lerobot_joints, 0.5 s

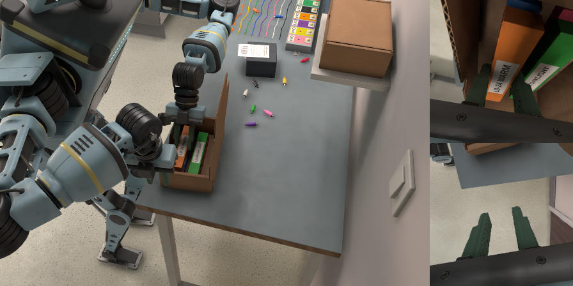R joints 129 81 -91 138 100 -89 -34, 347 -313 981, 5 11 -99, 100 3 6, 30. L joints 108 16 -100 118 -112 55 18, 345 -89 855, 1 -49 -87, 100 2 -1, 29. Torso joints 403. Base. Camera 588 -846 1760, -13 65 -75, 98 19 0
{"right_j1.pos": 128.6, "right_j2.pos": 80.8, "right_j3.pos": -90.6, "right_j4.pos": 137.5, "right_j5.pos": 100.1, "right_j6.pos": -89.1, "right_j7.pos": -34.4, "right_grip.pos": 27, "left_j1.pos": 108.1, "left_j2.pos": 16.1, "left_j3.pos": -99.9, "left_j4.pos": 118.3, "left_j5.pos": -112.1, "left_j6.pos": 54.9, "left_j7.pos": 18.2, "left_grip.pos": 27, "t1.pos": 403.0, "forward.pos": 0.0, "left.pos": 0.0, "turn_left.pos": 0.0}

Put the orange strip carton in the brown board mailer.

{"right_j1.pos": 128.6, "right_j2.pos": 80.8, "right_j3.pos": -90.6, "right_j4.pos": 137.5, "right_j5.pos": 100.1, "right_j6.pos": -89.1, "right_j7.pos": -34.4, "right_grip.pos": 27, "left_j1.pos": 106.4, "left_j2.pos": 16.2, "left_j3.pos": -101.0, "left_j4.pos": 117.4, "left_j5.pos": -113.9, "left_j6.pos": 53.9, "left_j7.pos": 17.4, "left_grip.pos": 37, "t1.pos": 403.1, "forward.pos": 0.0, "left.pos": 0.1, "turn_left.pos": 0.0}
